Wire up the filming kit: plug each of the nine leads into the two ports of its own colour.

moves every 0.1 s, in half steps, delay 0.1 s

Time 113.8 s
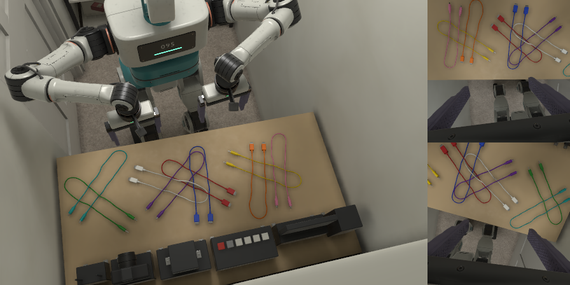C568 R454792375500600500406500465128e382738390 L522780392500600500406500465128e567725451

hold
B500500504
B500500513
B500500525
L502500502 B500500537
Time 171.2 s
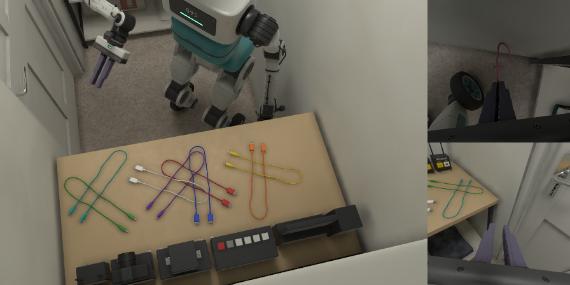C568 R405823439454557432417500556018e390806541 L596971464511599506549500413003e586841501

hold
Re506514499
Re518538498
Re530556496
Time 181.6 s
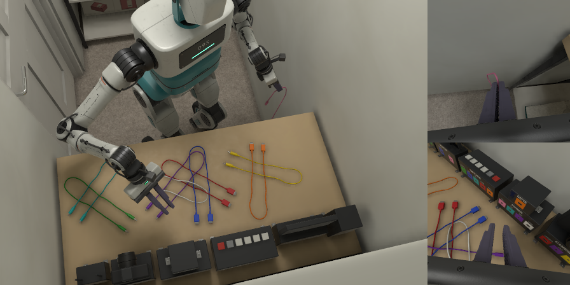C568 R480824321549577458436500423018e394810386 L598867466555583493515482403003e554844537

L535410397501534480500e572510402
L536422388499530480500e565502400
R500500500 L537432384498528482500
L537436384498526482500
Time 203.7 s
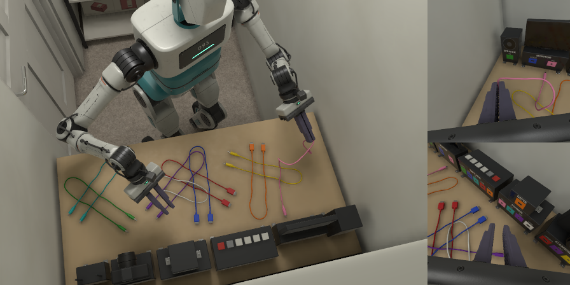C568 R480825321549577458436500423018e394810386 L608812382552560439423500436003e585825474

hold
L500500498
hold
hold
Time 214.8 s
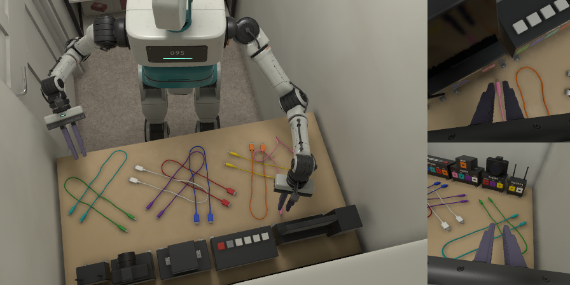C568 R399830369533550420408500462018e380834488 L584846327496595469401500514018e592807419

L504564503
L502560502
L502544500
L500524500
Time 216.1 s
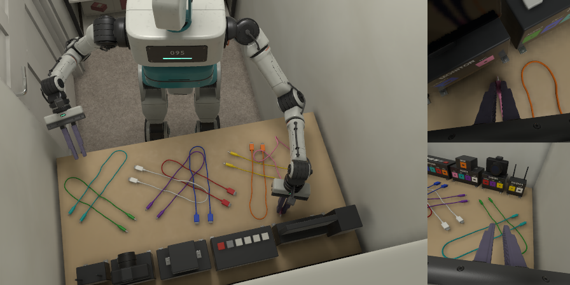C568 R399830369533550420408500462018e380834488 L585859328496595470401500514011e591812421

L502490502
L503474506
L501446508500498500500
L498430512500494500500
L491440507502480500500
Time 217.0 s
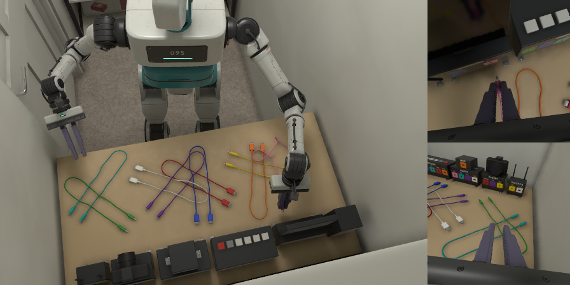C568 R399830369533550420408500462018e380834488 L582847328504596471401501487011e587809416

L502522469500492500500
L504510481
hold
L500500500498500500500
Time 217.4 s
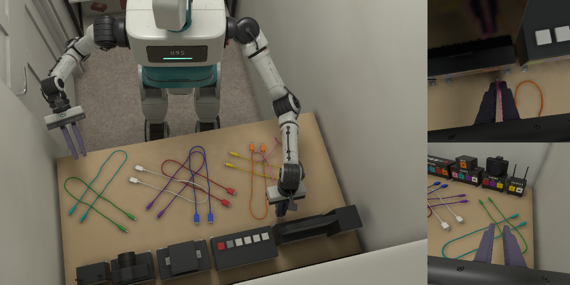C568 R399830369533550420408500462018e380834488 L582851323506596472402501480011e585808414

hold
hold
L502500502
L504498503
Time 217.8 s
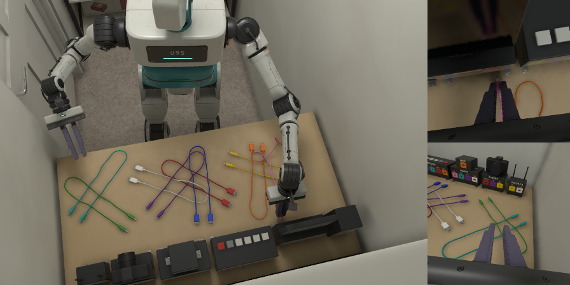C568 R399830369533550420408500462018e380834488 L582851323506596471402500480011e585809414

L507498505
L511498507500498500500
L511498507
L507498505
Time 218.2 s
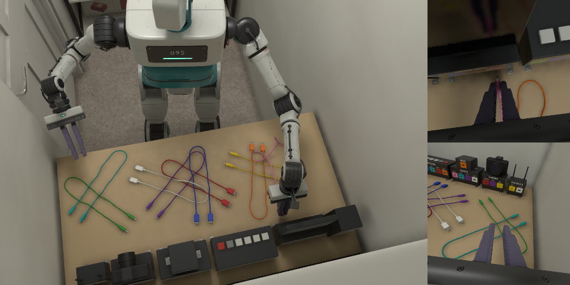C568 R399830369533550420408500462018e380834488 L584850324506596471402500479011e586809415

hold
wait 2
L500500498
L501500494
L503500490
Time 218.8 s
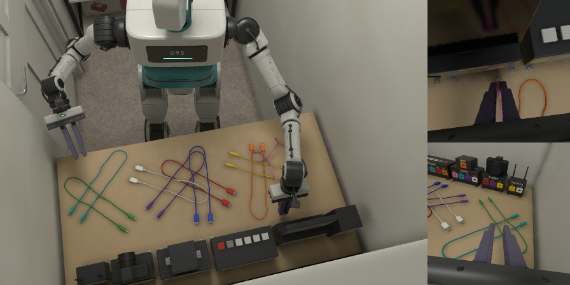C568 R399830369533550420408500462018e380834488 L585850324506596471402500479011e586809415

L504500487500498502500
L504500485
L504500483500500500500
L502498484
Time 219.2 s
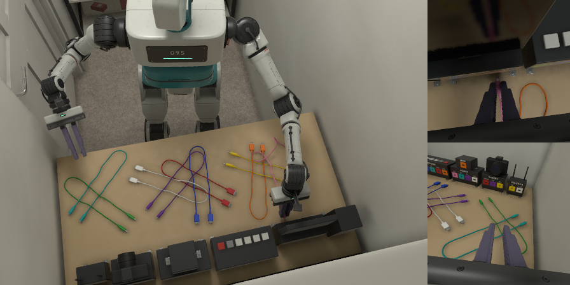C568 R399830369533550420408500462018e380834488 L586851322506596472402499478011e584807412

L502498486
L504500485
L504498481
L505498479
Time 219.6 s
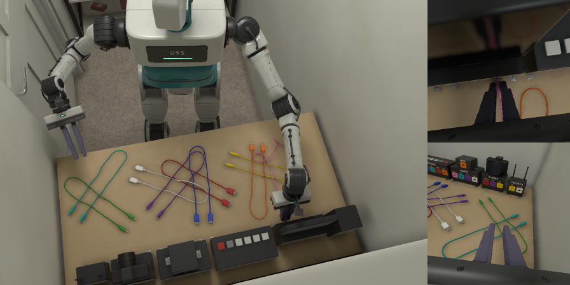C568 R399830369533550420408500462018e380834488 L586851319506596473402500479011e582804410

L505498477
L505498477
L505498479
hold
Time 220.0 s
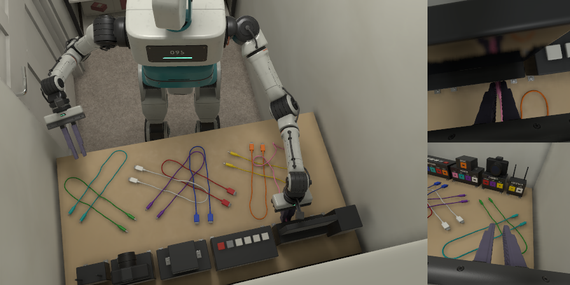C568 R399830369533550420408500462018e380834488 L586851318505596474402500479011e581802408

hold
hold
L504498485
L501498494
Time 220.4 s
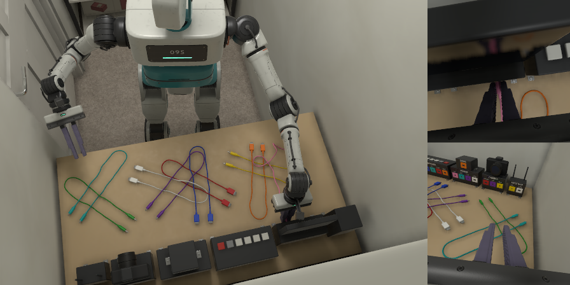C568 R398830369533550420408500462018e380834488 L586851318505597475402500479011e581802408

L500500498
L500500502
hold
L498498502
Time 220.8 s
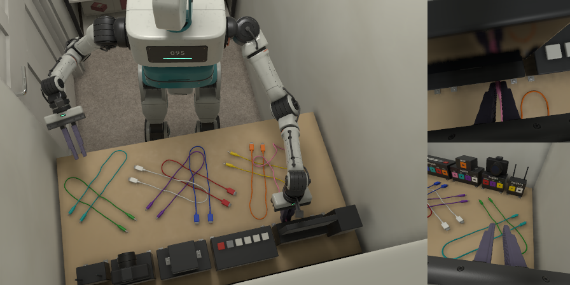C568 R399830368533550420408500462018e380834488 L586851318506596472402500479011e582805410

hold
hold
L500500500
hold
hold
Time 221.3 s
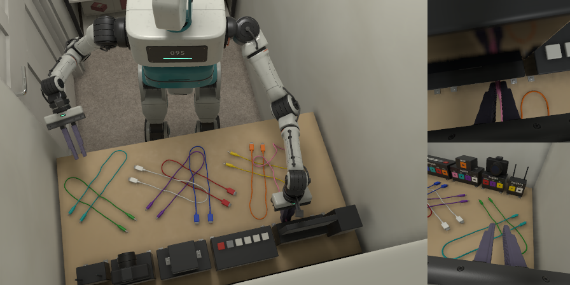C568 R399830369533550420408500462018e380834488 L586851318506596472402500479011e582804410

hold
L500500502500500500510
L500500502500500500509
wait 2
L500496502
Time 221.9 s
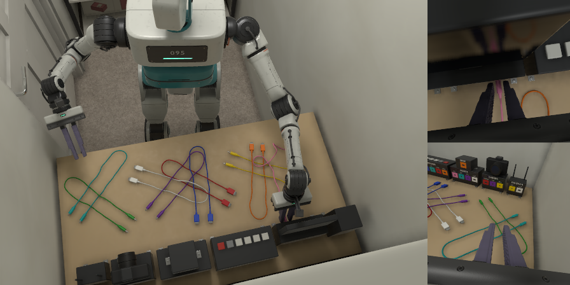C568 R399830369533550420408500462018e380834488 L586851318506596471402500479021e582805410

L499486504
L497470510
L492448519500502500500
L480442529502510500500
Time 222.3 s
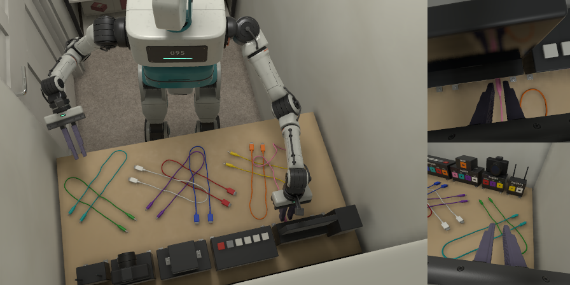C568 R399830369533550420408500462018e380834488 L586846320506596471402500479020e584804411

L455460544502524502500
L433484559504538501500
L415498576506548499500
L402502584504554499500e529518534
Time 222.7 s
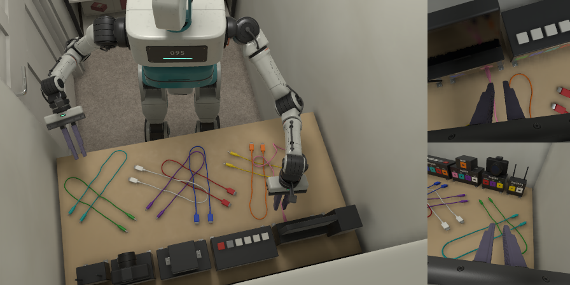C568 R399830369533550420408500462018e380834488 L575838330500596472400500500020e588808416

L399504586504558499500e545492534
L399508588506558501500e542480527
L399508588508558501500e528480516
L399506588506558499500e515484506
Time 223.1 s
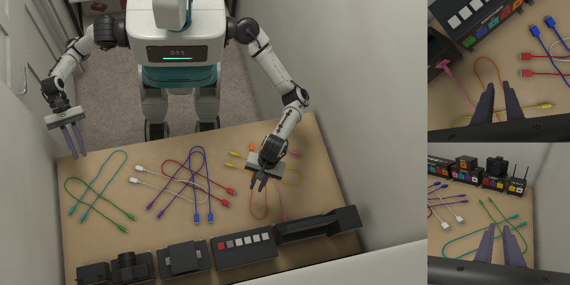C568 R399830369533550420408500462018e380834488 L553839349490597477409501541020e596806422

L399504588506558499500e508482497
L399506590506558499500e496490488
L399504588506558499500e487490480
L399504590504558499500e476492473
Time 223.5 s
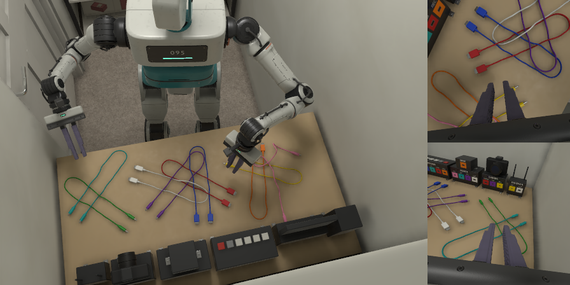C568 R399830369533550420408500462018e380834488 L531840369484598486435501576020e596803420

L401504588504558497500e473484465
L404506585504556497500e462486459
L415504576504550497500e452496460
L433502559502540500500e459492467
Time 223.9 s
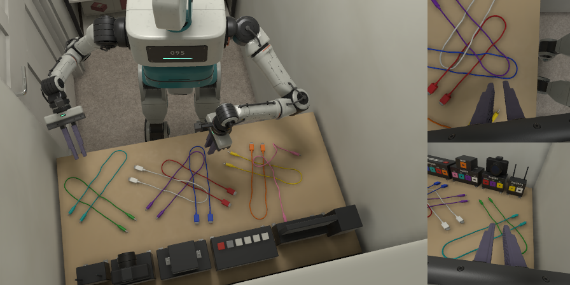C568 R399830369533550420408500462018e380834488 L510841387483598495472500596020e587801412

L460500536502524500500e479484479
L482500517502510500500e492486489
L493500505500504502500
hold
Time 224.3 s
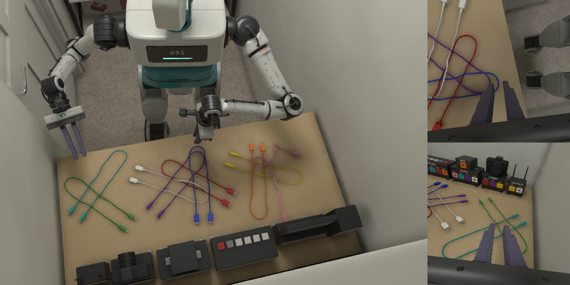C568 R399830369533550420408500462018e380834488 L502841394483599498487500599020e584798408

hold
hold
hold
L502506498500506500500
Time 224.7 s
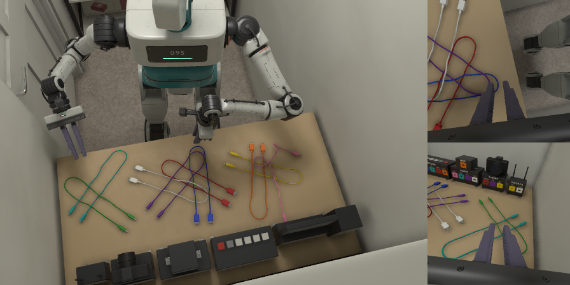C568 R399830369533550420408500462018e380834488 L502841394482598498488500599020e584799409

L501516496500514498500
L501538494500516498500
L501558494500514500500
L502566498500508500500
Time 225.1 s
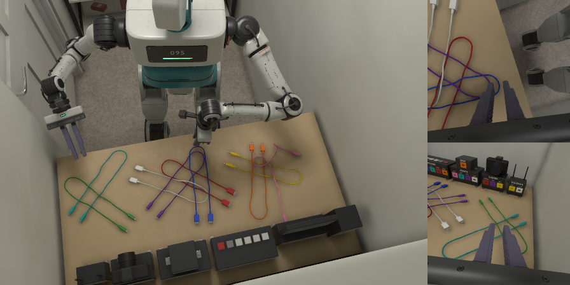C568 R399830369533550420408500462018e380834488 L502849393483599500498500600020e585802410

L502564500
L500544500
L500524500
hold
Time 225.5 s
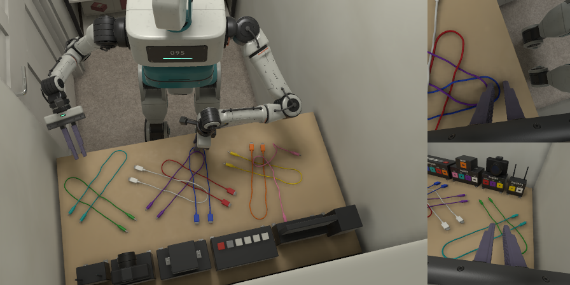C568 R399830369533550420408500462018e380834488 L503859393483599500500500600020e585806413

hold
hold
L500500500500500500480
hold
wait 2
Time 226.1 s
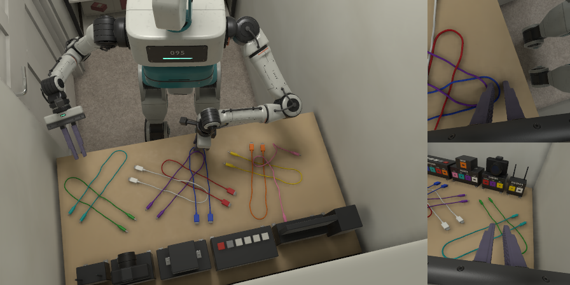C568 R399830369533550420408500462018e380834488 L503860393483599500499500600018e585806413

hold
hold
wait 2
L500488500500496500500
L500470498500492502500
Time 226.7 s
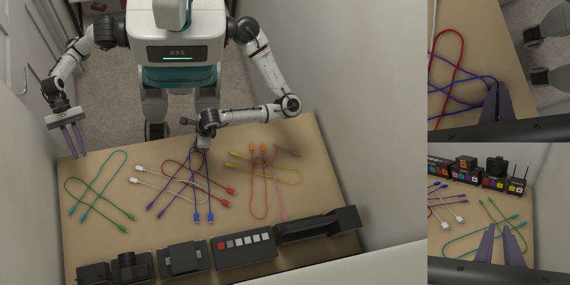C568 R399830369533550420408500462018e380834488 L503859393483599500499500600003e585806413

L499442490499486506500
L501420476499482508500
L504410457500486514500
L506410439499492520500
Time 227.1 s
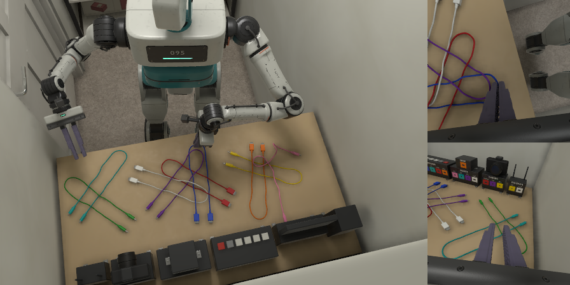C568 R399830369533550420408500462018e380834488 L503845389478598497488500599003e587800411

L507412430497496523500
L509414428497496523500
L507416432497496521500
L506416439497496521500
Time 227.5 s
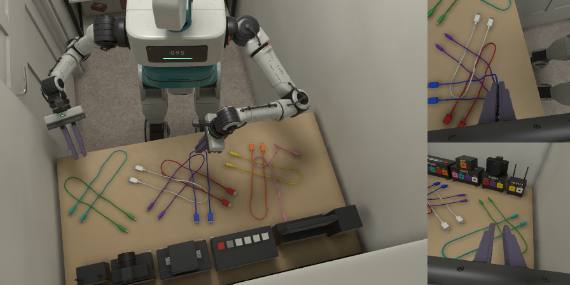C568 R399830369533550420408500462018e380834488 L505826374462592495485499599003e590794411

L503414447496496519500
L504408453496496517500
L504400455496496517500
L504394455496494517500
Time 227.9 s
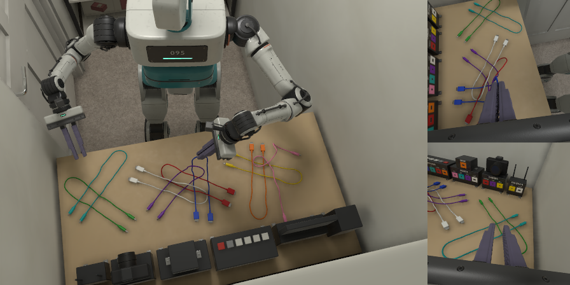C568 R399830369533550420408500462018e380834488 L506806363450586491482499598003e588787408

L504392455496494517500e490450485
L504394455494496517500
L504400457494496517500
L503408461496496515500
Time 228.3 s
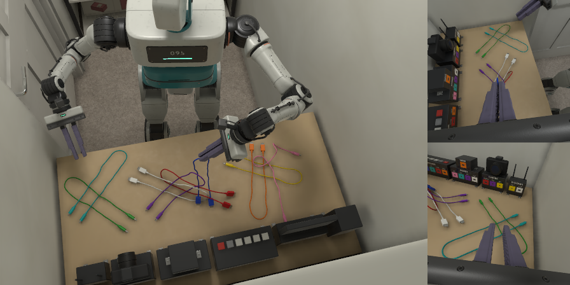C568 R399830369533550420408500462018e380834487 L507783353440579487479500598003e585777404

L502434471497496510500
L497460478497498508500
L484482474497500508500
L467496462497504510500
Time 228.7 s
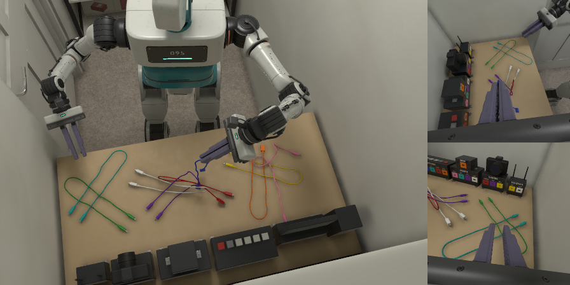C568 R399830369533550420408500462018e380834487 L507770347434574485477500597003e581772402

L441500439496506515500
L425502421497508521500
L425508419497508521500
L434518432494508519500
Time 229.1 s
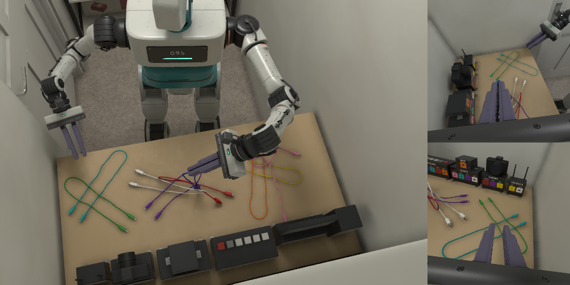C568 R399830369533550420408500462018e380834487 L494770333425565488484499599003e566771396

L461542463495510509500
L491568495498514498500
L518586526501518492500
L533592550500520486500e542548511
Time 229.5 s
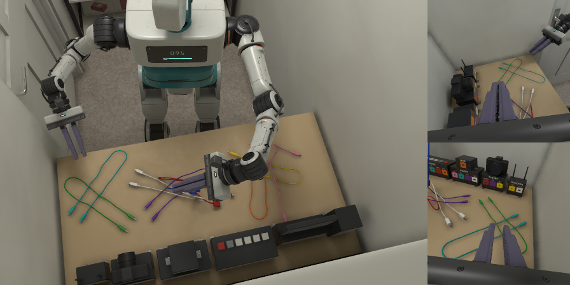C568 R399830369533550420408500462018e380834487 L487781327421561495493500600003e562776395

L543584569500522484500
L551574580500524482500
L556570585500526482500
L556568585500526482500
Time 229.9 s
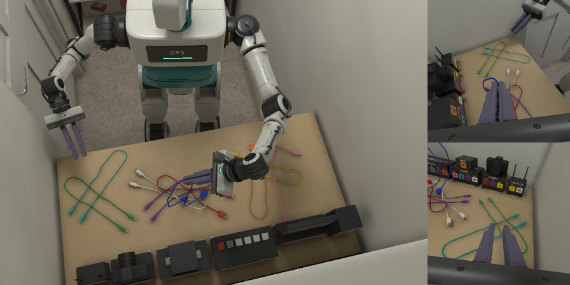C568 R399830369533550420408500462018e380834488 L497799343430571506510501600003e574787400

L556568583500524482500
L555570581497524480500
L553576578495522480500
L549582576495520478500
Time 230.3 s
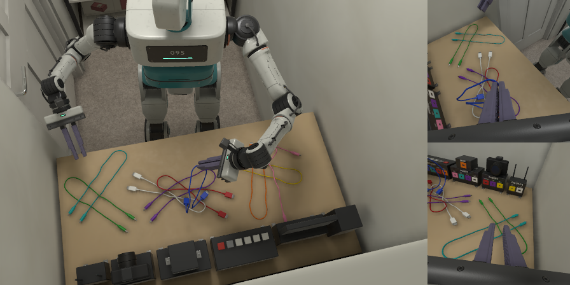C568 R399830369533550420408500462018e380834488 L509815361442580515527501596003e585795408

L548584572495520478500
L548582570493520479500e544520543
L545582567493518479500e542518545
L543580565491516481500e538516545
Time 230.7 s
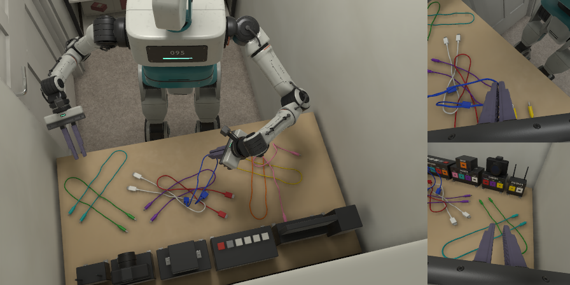C568 R399830369533550420408500462018e380834488 L519833377458589518541501591003e595801418

L540580559491516481500
L537578554491514481500
L530574546492512483500
L525568539492510485500
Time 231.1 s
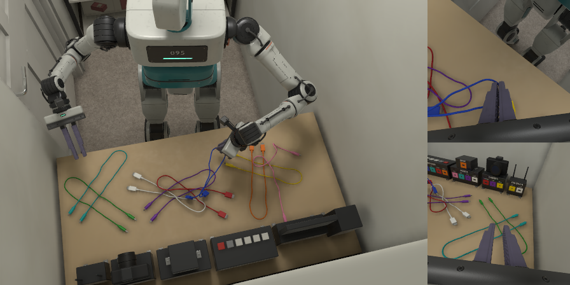C568 R399830369533550420408500462018e380834487 L527851389473595516551500586003e601804427

L518548526492506489500
L510524513495502495500
L505508505
hold
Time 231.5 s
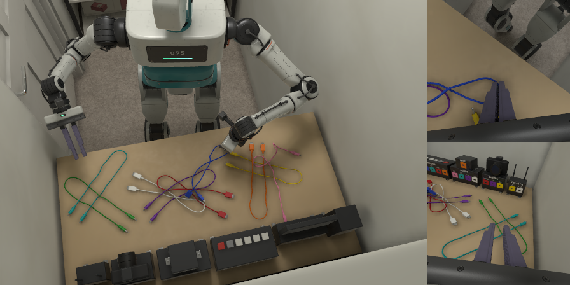C568 R399830369533550420408500462018e380834487 L531859394480597512554501584003e603806431

hold
L500500498
hold
hold
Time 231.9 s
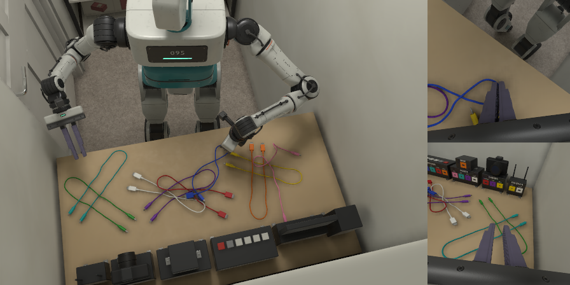C568 R399830369533550420408500462018e380834487 L531859394480597512554500584003e603806431

hold
hold
hold
hold
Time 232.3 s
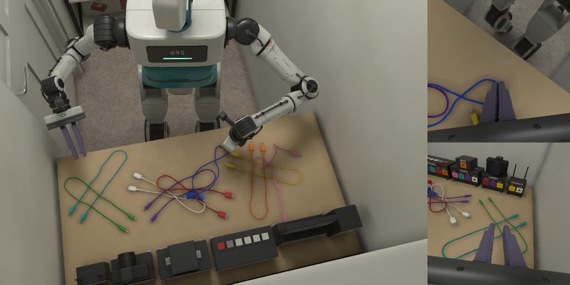C568 R399830369533550420408500462018e380834488 L531859394480597512554500584003e603806431

L500500500500500498515
hold
hold
hold
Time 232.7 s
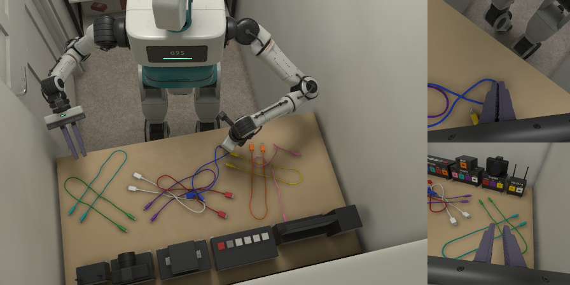C568 R399830369533550420408500462018e380834488 L531859394481597512554500584017e603806431

hold
hold
L500496500
L502488500
